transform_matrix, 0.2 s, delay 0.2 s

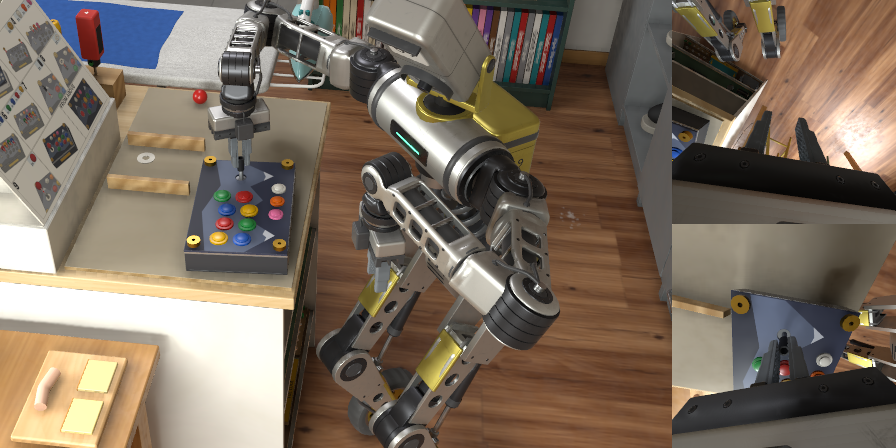R 317 -273 969, 0 0 -100, -99 14 0, 13. L 279 179 1017, 0 0 -100, 29 96 0, 34. Base. Camera 919 1088 2071, -40 -65 -65, -87 49 4
right matrix: -0.140 -0.990 0.000 0.317 -0.990 0.140 -0.002 -0.273 0.002 -0.001 -1.000 0.969; gripper: 0.013
left matrix: -0.958 0.287 0.000 0.279 0.287 0.958 -0.001 0.179 0.000 -0.001 -1.000 1.017; gripper: 0.034
base: 0.000 0.000 0.000

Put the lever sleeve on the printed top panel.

right matrix: -0.140 -0.990 0.000 0.317 -0.990 0.140 -0.003 -0.273 0.003 0.000 -1.000 0.954; gripper: 0.000
